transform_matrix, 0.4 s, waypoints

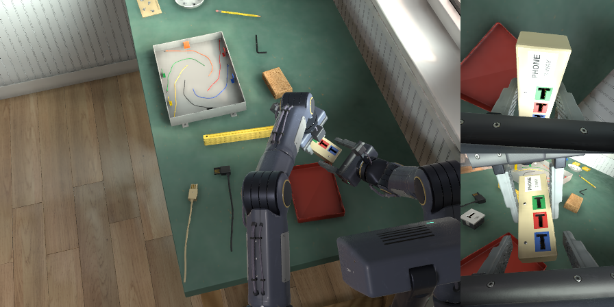R 631 -22 146, 73 58 -38, 68 -65 32, 70. L 665 20 157, 20 -27 -94, 69 -64 33, 47. Camera -395 233 1533, 60 1 -80, -6 -100 -6
right matrix: 0.063 0.685 0.726 0.631 0.490 -0.655 0.575 -0.022 0.869 0.320 -0.377 0.146; gripper: 0.070
left matrix: 0.695 0.692 0.196 0.665 0.717 -0.644 -0.268 0.020 -0.059 0.327 -0.943 0.157; gripper: 0.047

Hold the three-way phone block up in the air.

right matrix: 0.127 0.749 0.650 0.600 0.518 -0.609 0.601 -0.065 0.846 0.260 -0.466 0.180; gripper: 0.055
left matrix: 0.742 0.634 0.219 0.659 0.671 -0.704 -0.235 0.018 0.005 0.321 -0.947 0.159; gripper: 0.038
